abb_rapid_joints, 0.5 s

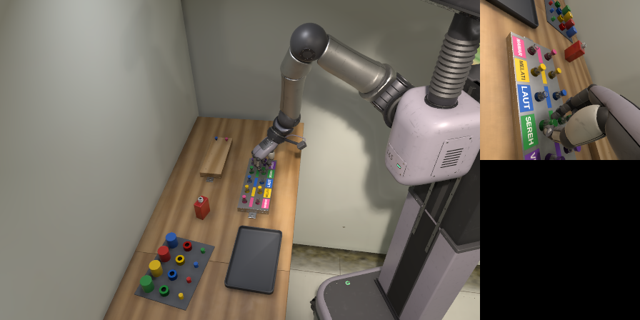R joints 130 6 -27 129 -48 45 15, 403 -272 44, 2 -8 -100, 96 26 0, 4, tips 12 26 104, 13 49 106, 6 37 57, -8 35 50. Torso joints 817. Base. Camera 611 619 889, -11 -74 -66, -98 20 -6
MoveAbsJ [130.3,6.2,-26.8,128.5,-48.2,45.0,15.0], vmax, fine, tool0;
g_MoveTo 4.0;
Set_thumb [12.4,26.0,104.3];
Set_index [13.5,48.6,105.7];
Set_middle [5.8,36.6,56.7];
Set_ring [-8.2,34.7,50.4];
Set_torso [817.2];
Set_base [0.0,0.0,0.0];

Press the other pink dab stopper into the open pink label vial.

MoveAbsJ [137.2,9.6,-30.5,126.2,-62.1,40.9,22.2], vmax, fine, tool0;
g_MoveTo 11.5;
Set_thumb [12.4,22.9,104.4];
Set_index [12.4,57.0,105.7];
Set_middle [5.3,36.6,60.9];
Set_ring [-8.2,33.7,54.4];
